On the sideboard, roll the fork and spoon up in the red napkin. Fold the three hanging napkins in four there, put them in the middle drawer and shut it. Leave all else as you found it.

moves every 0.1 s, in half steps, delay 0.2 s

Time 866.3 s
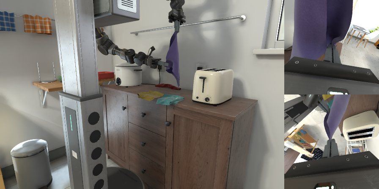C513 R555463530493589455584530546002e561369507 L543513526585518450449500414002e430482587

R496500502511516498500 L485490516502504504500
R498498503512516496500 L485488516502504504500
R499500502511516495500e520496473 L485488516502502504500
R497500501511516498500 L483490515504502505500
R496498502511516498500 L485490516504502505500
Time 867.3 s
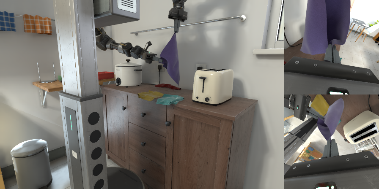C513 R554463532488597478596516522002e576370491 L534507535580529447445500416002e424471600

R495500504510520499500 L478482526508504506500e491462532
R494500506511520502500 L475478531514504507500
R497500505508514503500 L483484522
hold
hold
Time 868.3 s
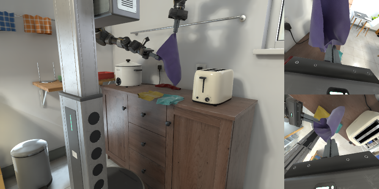C513 R553463533486598490599515508002e580372484 L529503542577536448443504418002e421463607

R491500511513522506500 L471466543518504509500
R491502511513522506500 L470466542516504508500
R488502511511524505500 L470466545518504509500
R487502513510524507500 L473466544517504511500
R488502514512524508500 L473466544517504511500e492432526
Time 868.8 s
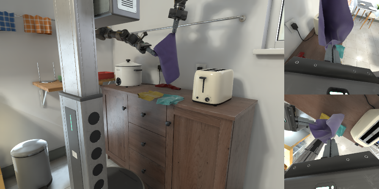C513 R551464535480598501598520492002e584375479 L522495552573548452440511420002e417452613

R488502514513524506500 L473470544518504509500e490434522
R487502513511522505500 L474472543518506509500
R486502514513522506500 L474476543518506509500
R486504514512524508500 L475480541518504509500
R486504514512524508500 L475484541518504509500
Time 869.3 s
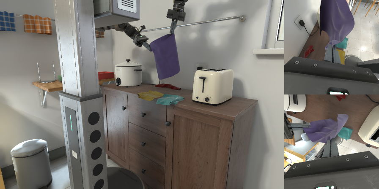C513 R547464539477596515593526474002e588380474 L515487564566562458436518425002e414435620

R487504516511518509500 L476488539519500510500
R485504516509514511500 L477492538521496512500
R486508514509512511500 L479492536521494512500
R485510516509512511500 L479492536521494512500
R483510518510512514500 L479492536524494511500
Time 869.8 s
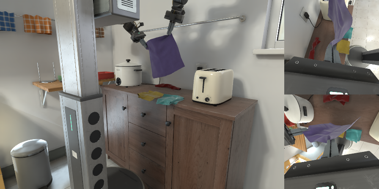C513 R543465543473592529584537461002e591385471 L509484574560574470434525429002e412423622

R482512517510510514500 L479494536524494511500e513454502
R482514517511510512500 L480494534523494513500e519454500
R481514518509512511500 L480494534523494513500
R482514519508512513500 L481496533523494513500
R480516520510512514500 L481496533521494512500
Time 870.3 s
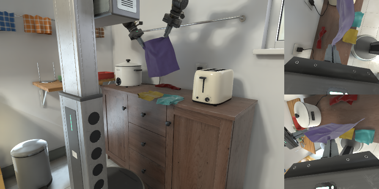C513 R539469548467585540575550456002e594393469 L503482584553584490435533431002e414413623

R480518520510512514500 L482496534522494510500
R480520520511512512500 L482496534524494511500
R480520520511512512500 L482498531523494513500
R481518518509510511500 L484500528521494512500
R488510511504506508500 L491500518514496507500
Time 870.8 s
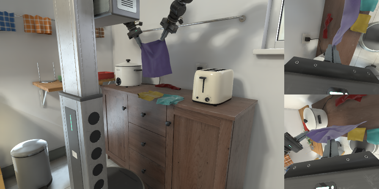C513 R533474554462577551564562454002e595403469 L498481593544589511435540435002e420405622

R497502505
hold
L497500501
hold
hold
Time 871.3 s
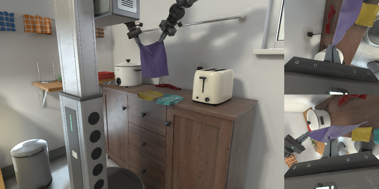C513 R531476556461574555559566453002e595409470 L496481596540590519435542437002e425402621

hold
hold
hold
hold
hold
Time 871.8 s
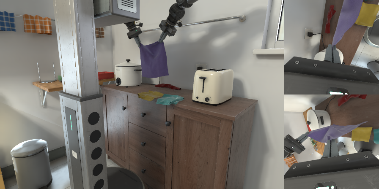C513 R531476556461574555559566453002e595409470 L496481596540590519435542437002e425402621

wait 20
R499514497e501506498 L500512500
R498530496e499514504 L498524499499500502500
R501536496 L498530499
R501536496497502501500 L500528500501500503500
R499536494 L498530499
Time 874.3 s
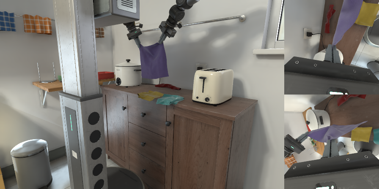C513 R531479555461574555559566453002e595410470 L496484596539590519435542437002e425404621

R499534494 L498528499499498502500
R500536493498500499500 L496528499499498502500
R501536496 L496528499501500503500
R501534496497500501500 L498528499
R499534494 L498528499499500502500
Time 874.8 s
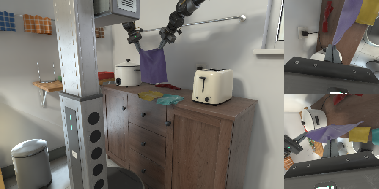C513 R531488554461575554559565451002e595417470 L496491596537591519435540436002e426409621

R499534494 L498528499e503514499
R501536496e498516503 L496530499499500502500
R501534496497500501500e497512505 L496528499501500503500
R501528496 L498524499501498503500
R499522494 L498518499
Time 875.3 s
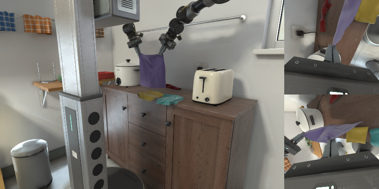C513 R531498553461576552558564451002e595423470 L495500596535592518434538436002e427414621

hold
R500500500 L500500500
hold
hold
hold
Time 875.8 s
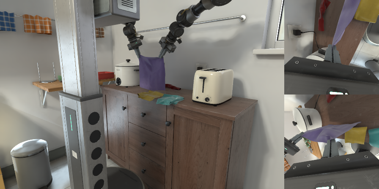C513 R531502552461576552558564450002e594425471 L495503596534592519434538435002e428416620

hold
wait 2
R501518503 L502518501
R504536505 L504536505
R513536513499500502500 L513536513
R525524524498500503500 L522524522
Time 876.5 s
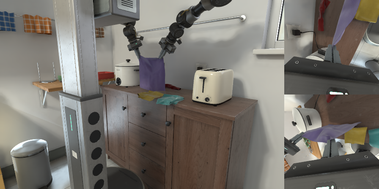C513 R531505552461576552558564450002e594426471 L495506596534592519434538435002e428417620

R532516531496500502500 L532516528
R536516533496500502500 L534516532
R536520533496502502500e492502523 L533520534
R532526531498502503500e490506527 L530524531
R530530531498500503500e488510526 L529530529
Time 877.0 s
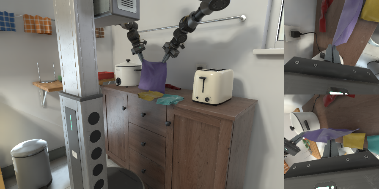C513 R539511560459577549557564448002e592430474 L502512603534592519433538435002e430423619

R529534529498500503500e486520524 L528534526
R528534526 L527534525
R527534525497500501500 L525534524501500498500
R525534524497500501500 L525532524
R525534524499502502500 L522534524502500497500
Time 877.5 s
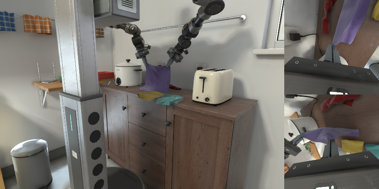C513 R547520567457577548555564447002e589434480 L510521611534592519434538435002e434429617

R523536523499502502500 L522534524
R523536523499500502500 L523536523
R523536523499500502500 L522536522504500498500
R518534519 L519534518
R511520512 L511520512
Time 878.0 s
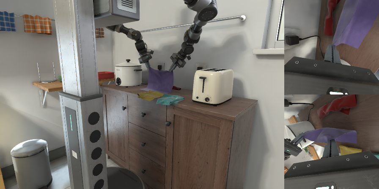C513 R553530574455577546554564446002e584440487 L516530617535591520434539436002e438435614

hold
hold
hold
hold
R500500500499500502500
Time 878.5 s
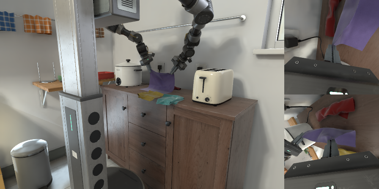C513 R555533576456577546554564446002e580443491 L519534619536591521434541437002e440439612

hold
R497502498500500500500 L498502496501500498500
R489508488502500497500 L491508489504500493500e485504505
R483516482503500495500 L482514483509500489500
R478520478505500496500 L477518480512500489500
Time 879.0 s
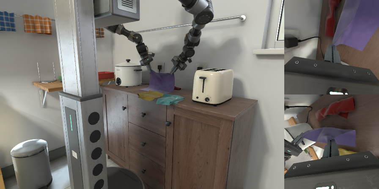C513 R555534575456577547554564446002e581443490 L518535618538590522435543437002e439439613

R479522477505500496500e506510480 L477520480512500489500
R479524477505500496500 L479524481510500488500
R478526478505500496500 L479526481510500488500
R475530476503500495500 L477528477509500489500
R474534473503500495500 L473530475508500491500
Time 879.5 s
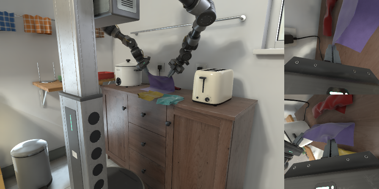C513 R549540569459576550557564449002e582447485 L512541613547583531440556442002e431445613

R474538473505500496500 L473536472508500491500
R475540472505500496500 L474538473509500489500
R478538476505500496500 L477538477509500489500e492530487
R482536481 L479534481508500491500e493530486
R483536482 L483532482e487536484
